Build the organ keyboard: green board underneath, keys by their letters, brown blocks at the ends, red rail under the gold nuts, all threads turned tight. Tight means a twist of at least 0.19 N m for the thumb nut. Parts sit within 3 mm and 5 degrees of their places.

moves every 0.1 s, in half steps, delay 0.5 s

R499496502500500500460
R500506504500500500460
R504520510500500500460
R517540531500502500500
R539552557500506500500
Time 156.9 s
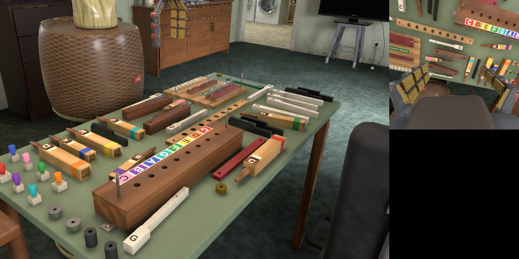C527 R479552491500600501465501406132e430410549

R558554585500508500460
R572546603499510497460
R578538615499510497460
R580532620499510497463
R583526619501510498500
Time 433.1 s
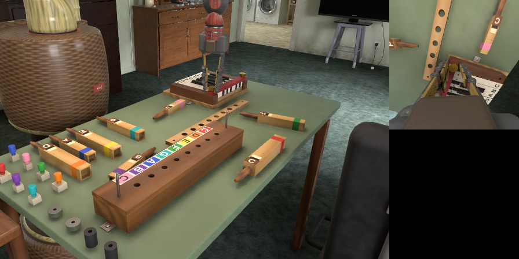C527 R514597536500600500404500527029e450443543

R496496500500514500500
R496496500500528500500
R496496500500548500500
R496498500500564500500
R494498498502568501500
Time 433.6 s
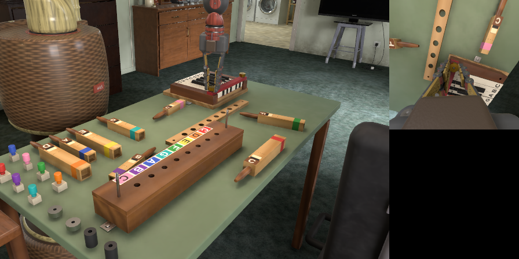C527 R514597536500600500404500527023e450443543

R494498498502564501500
R494498500500552500500
R497496501500542500500
R497496501500530500500
R498496499500524500500
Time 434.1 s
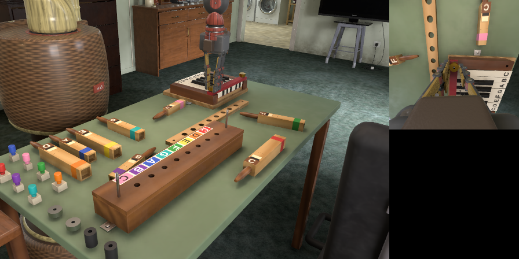C527 R514597536500600500422500562025e450443543

R497496501501518498500
R497496501501514498500
hold
hold
hold
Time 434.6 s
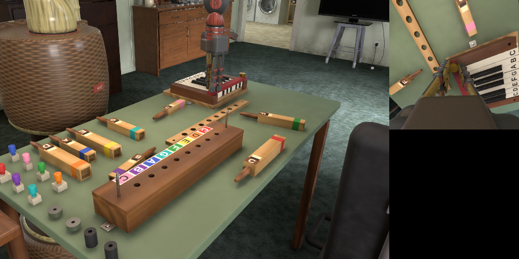C527 R514597536500600500446500584023e450444543

R496496500500500500510
hold
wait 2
R498496499
hold
hold
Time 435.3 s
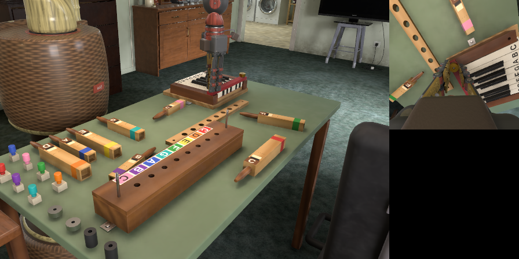C527 R514597536500600500451500587023e450443543

hold
hold
R498482499
R497462501500500500540
R496428509500498500540
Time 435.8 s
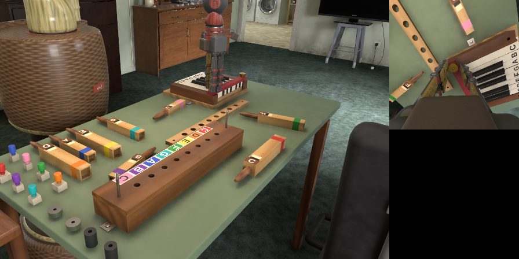C527 R514597536500600500451500587033e450443543

R495404522500496500540
R493394547500490500540
R492404572502486501540
R491418594501482503540
R491432605501478503540
